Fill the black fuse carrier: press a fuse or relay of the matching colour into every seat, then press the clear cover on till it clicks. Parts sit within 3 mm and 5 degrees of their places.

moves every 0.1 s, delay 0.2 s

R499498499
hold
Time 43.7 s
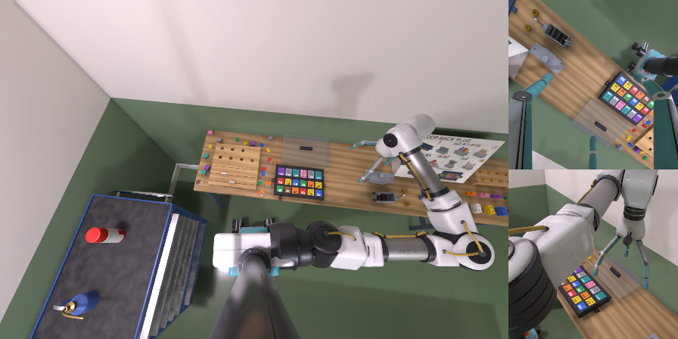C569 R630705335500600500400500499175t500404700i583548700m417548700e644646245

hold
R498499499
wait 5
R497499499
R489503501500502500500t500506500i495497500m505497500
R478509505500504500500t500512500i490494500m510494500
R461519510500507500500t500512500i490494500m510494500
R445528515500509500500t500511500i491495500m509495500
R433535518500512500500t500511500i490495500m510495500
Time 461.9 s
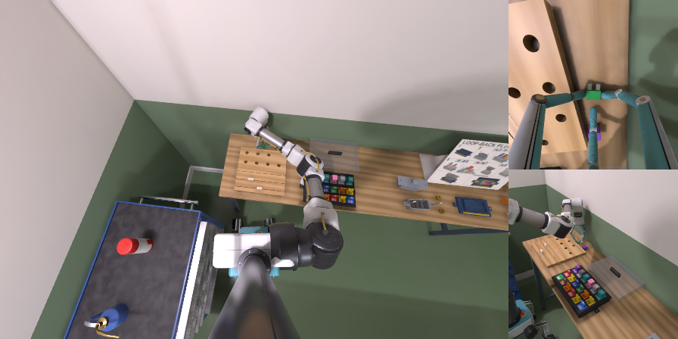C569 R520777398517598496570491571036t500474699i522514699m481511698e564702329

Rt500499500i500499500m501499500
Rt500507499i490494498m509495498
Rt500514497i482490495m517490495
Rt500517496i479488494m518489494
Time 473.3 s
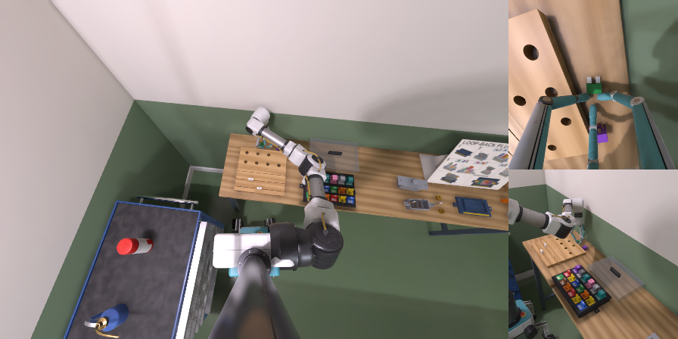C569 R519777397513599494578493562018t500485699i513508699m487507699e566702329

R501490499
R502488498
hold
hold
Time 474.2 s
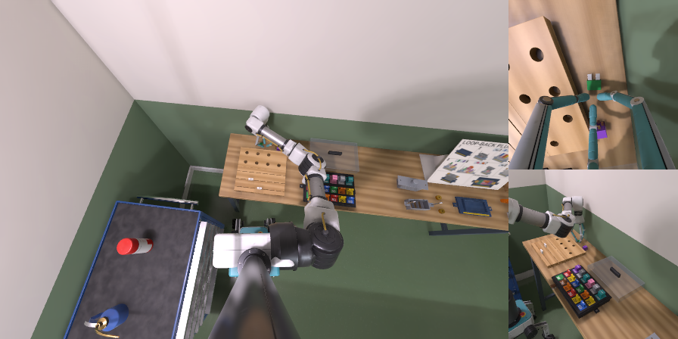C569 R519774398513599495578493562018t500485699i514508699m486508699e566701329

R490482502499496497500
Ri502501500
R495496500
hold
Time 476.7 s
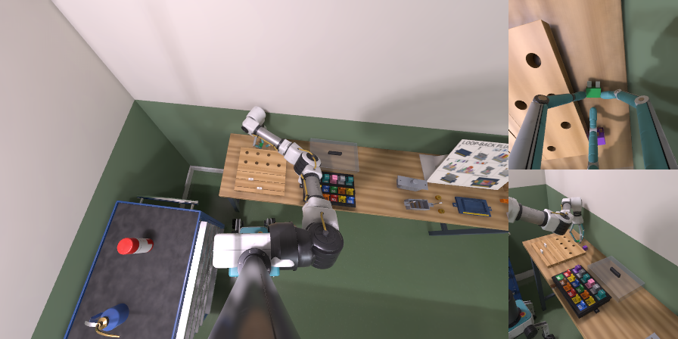C569 R516777399517598494576491565031t500477699i519512699m483510699e561700331

hold
R500491498
R500479499
R499463499
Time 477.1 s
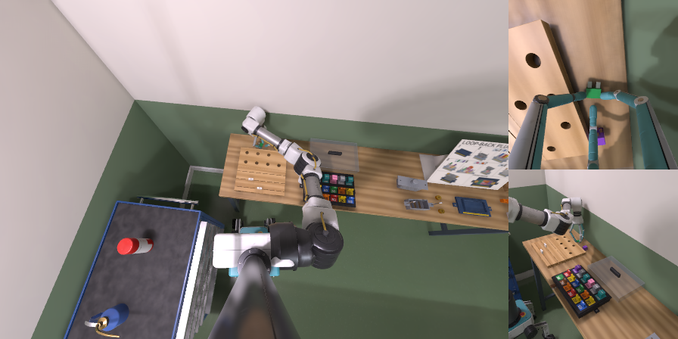C569 R516777399517598494576491565027t500478699i518512699m486508698e561700330

R498452500e508482509
R498453499i497495499e507481509
R498460499
R499474499
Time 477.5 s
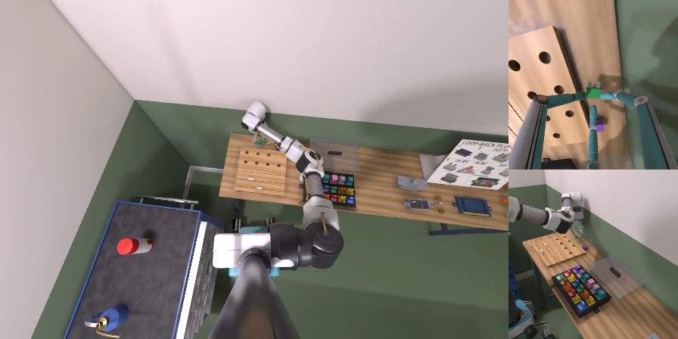C569 R516766399517598494576491565027t500478699i518512699m486508698e563697331

R499486499
hold
hold
hold
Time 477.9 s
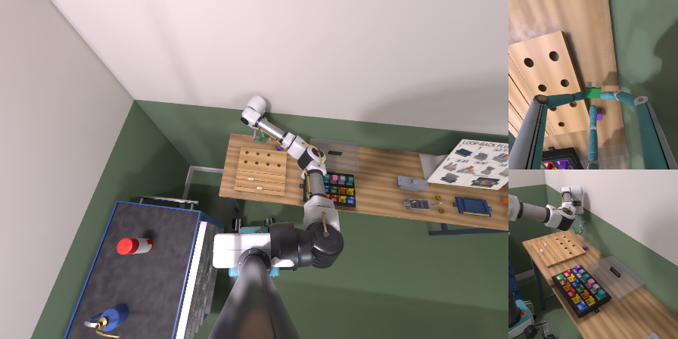C569 R516758399517598494576491565027t500478699i518512699m486508698e564693333

hold
B497495500
B492486500
Ri497494499 B487474500
B482464500
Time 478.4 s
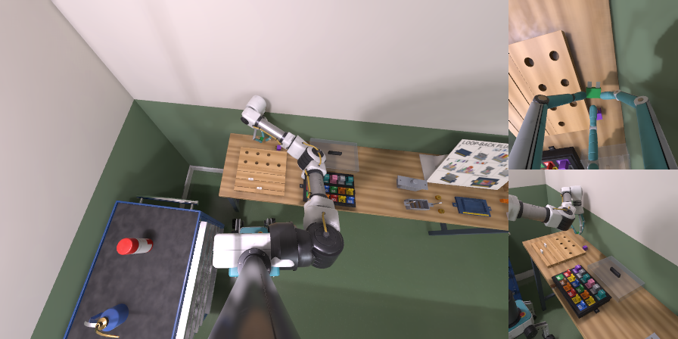C569 R518758398517598494576491565027t500478699i518512699m486508698e567693333

B477455501
B473448501
B470443501
B468440500
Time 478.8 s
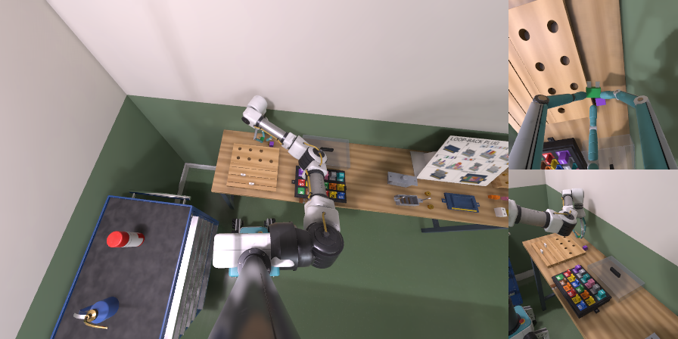C569 R519758399517598494576491565027t500478699i519511700m486508698e569693333

B467439500
B468439500
B469442500
B471445500
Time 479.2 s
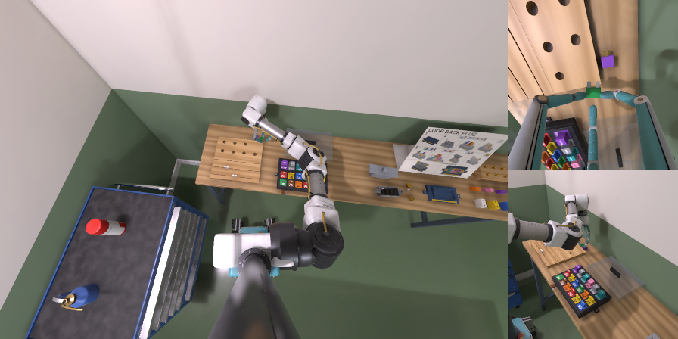C569 R517758399517598494576491565027t500478699i519511700m486508698e565693334

Ri495495498 B474451500
B478458501
B483468501
B488478500
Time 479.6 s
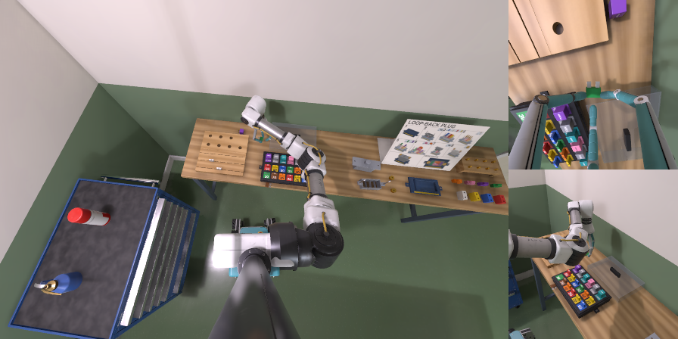C569 R515758399516598494576491565027t500478699i519511699m486508698e561693334

B494489499
hold
hold
hold
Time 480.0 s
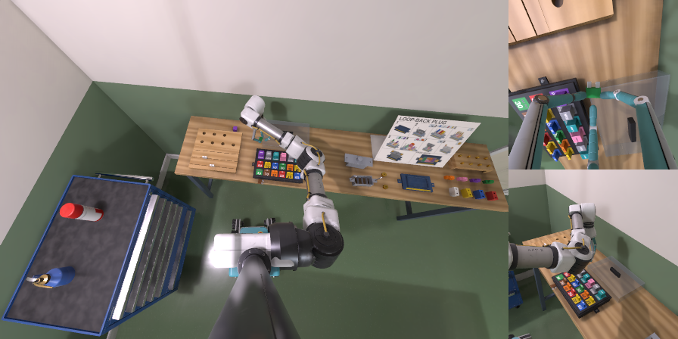C569 R513758399517598494576491565027t500478699i519511699m486508698e559693334

hold
hold
hold
hold
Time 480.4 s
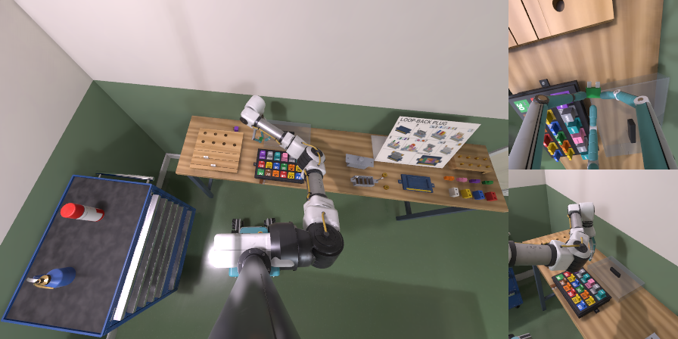C569 R516758399517598494576491565027t500478699i519511699m486508698e564693334

hold
hold
R499497499
R502489498e506491503
R508481496500499498500e515481505
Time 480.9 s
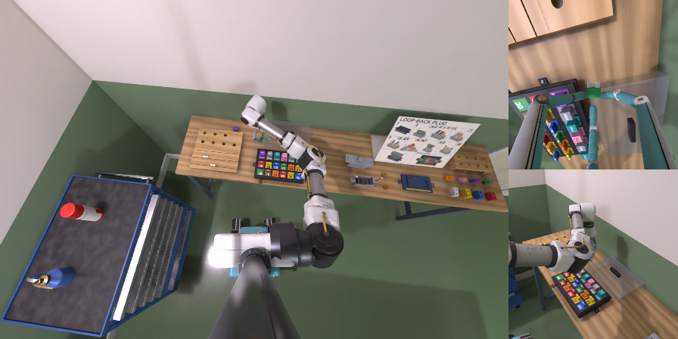C569 R516758399517598494576491565027t500478699i519511699m486508698e564693333

R528481489500497495500e534469505
R548488481499495492500e551460502
R567495474498494489500e561458496
R576498470497494488500e561461491
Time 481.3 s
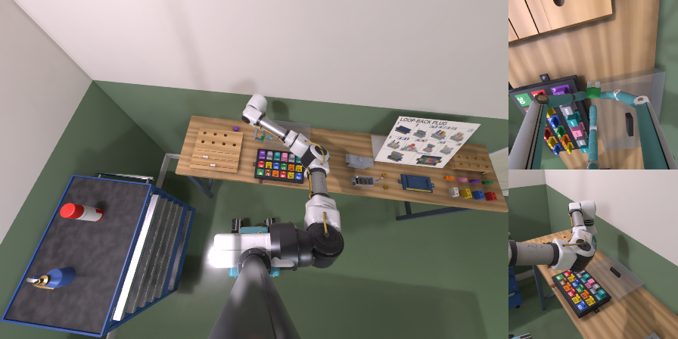C569 R521753397520598495574488566027t500478699i519511699m486508698e573685335

R578499469496494487500e557467486
R578499469496494487500e553470483
R578499469496493487500e549478479
R578499469496493487500e547485475
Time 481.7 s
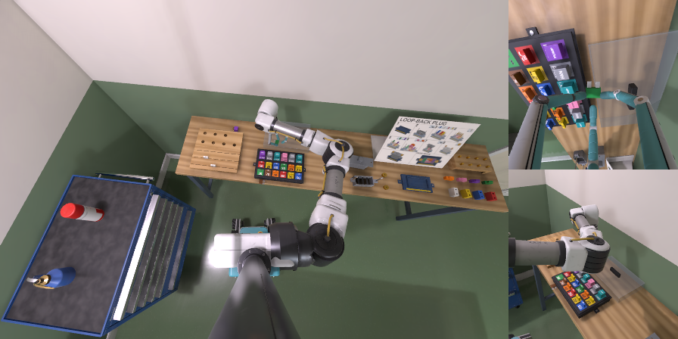C569 R546753388533594494567481572027t500478699i519511699m486508698e592673331

R577500470496493487500e544492473
R574503471496494487500e540496473
R562510476496495489500e531501476
R548517481497496491500e521505481
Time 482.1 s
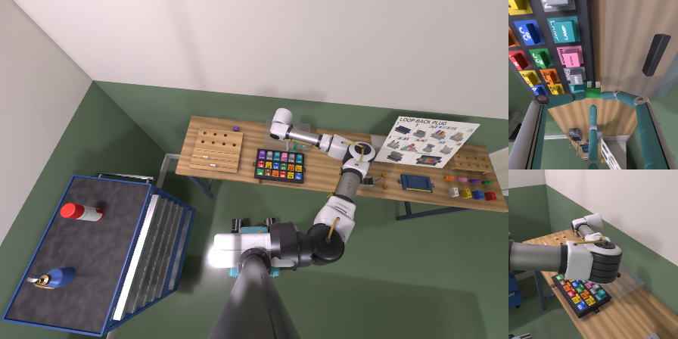C569 R569753380545589494559475577027t500478699i519511699m486508698e604670325

R528523488
R514526493
R504525497500500498500
R499524498
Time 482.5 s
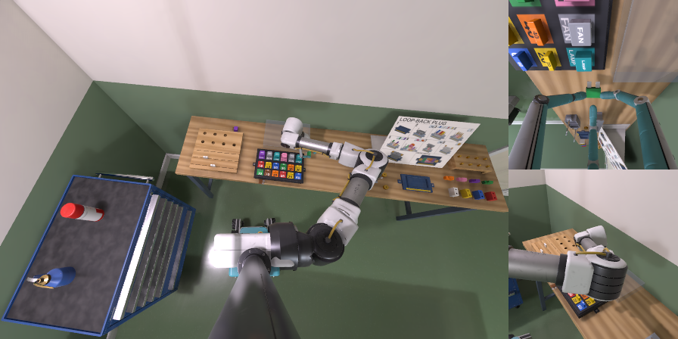C569 R588759373555583493552472581027t500478699i519511699m486508698e612672318

R493518499
R488512500
R488504501501500502500
R491498500501500505500
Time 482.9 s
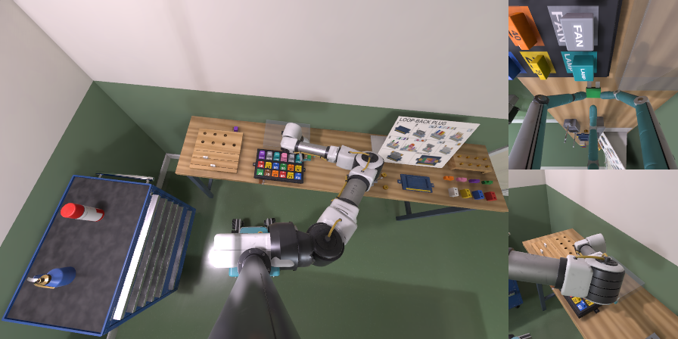C569 R588766373556583493552472581027t500478699i519511699m486508698e610675318

R494493500501500508500
R496490499501500511500
R495489500502500515500
R493489500502500517500
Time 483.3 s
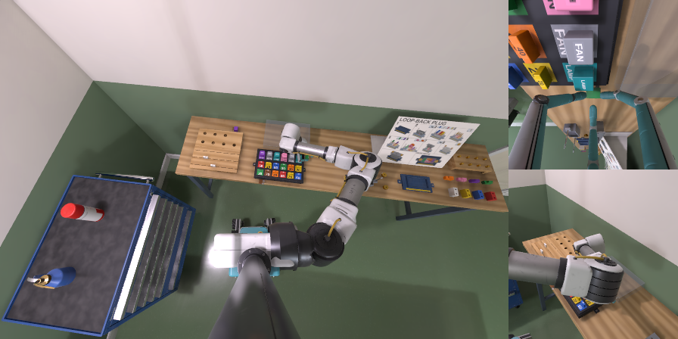C569 R585767373553585493553473581027t500478699i519511699m486508698e610675318

R491491500502500519500
R491493500502500518500
R493495500502500513500
R496496499
